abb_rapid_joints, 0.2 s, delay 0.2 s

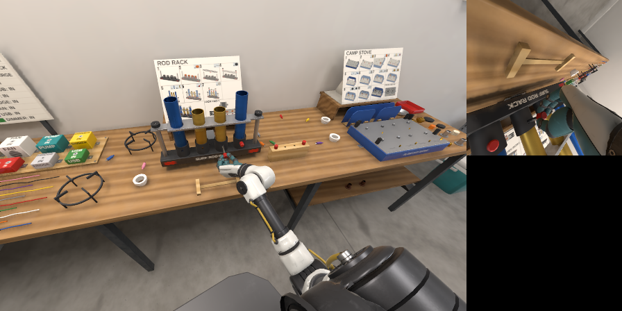R joints 4 15 111 34 -43 -136, 573 -278 114, 97 -23 1, 20 80 -57, 9, tips 14 35 124, 24 57 125, 6 60 125, -10 40 57, -22 42 50. Torso joints 344. Base. Head -28 42. Camera 83 -43 649, 63 -35 -69, -47 -88 2
MoveAbsJ [4.1,15.3,110.7,33.8,-43.2,-136.4], vmax, fine, tool0;
g_MoveTo 8.7;
Set_thumb [14.5,35.2,124.2];
Set_index [24.3,57.5,125.2];
Set_middle [5.8,60.3,125.0];
Set_ring [-9.7,39.7,56.9];
Set_little [-21.8,41.6,50.5];
Set_torso [343.9];
Set_base [0.0,0.0,0.0];
Set_head [-27.9,42.0];

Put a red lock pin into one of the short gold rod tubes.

MoveAbsJ [6.2,15.4,108.3,34.7,-43.1,-137.3], vmax, fine, tool0;
g_MoveTo 0.0;
Set_thumb [16.9,50.4,119.0];
Set_index [21.8,49.6,122.6];
Set_middle [5.5,52.0,121.1];
Set_ring [-9.8,39.6,57.1];
Set_little [-21.1,40.8,51.2];
Set_base [-0.1,0.0,0.0];
